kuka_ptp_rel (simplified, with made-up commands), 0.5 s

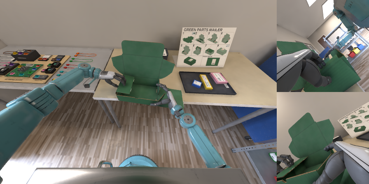R joints 1 19 -16 106 87 -12 0, 497 -99 864, 39 90 -20, 91 -34 24, 96, tips 15 -22 118, 22 114 120, 11 119 119. L joints 69 28 -65 46 141 -78 -99, 558 114 881, -5 -61 -79, 7 79 -61, 39, tips 15 -20 124, 21 -74 125, 4 -75 124. Torso joints 270. Base. Head 0 52. Camera 157 0 1318, 62 0 -79, 0 -100 0

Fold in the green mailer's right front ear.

R: PTP_REL {A1 0.00, A2 0.00, A3 0.08, A4 0.66, A5 2.24, A6 0.48, A7 -3.56}
R: SET_thumb({thumb_x 2.7, thumb_y 0.1, thumb_z -0.6})
R: SET_middle({middle_x -4.6, middle_y -3.1, middle_z -0.2})
L: PTP_REL {A1 -0.04, A2 0.09, A3 0.00, A4 0.20, A5 0.00, A6 0.09, A7 0.05}
L: GRIP(38.0)
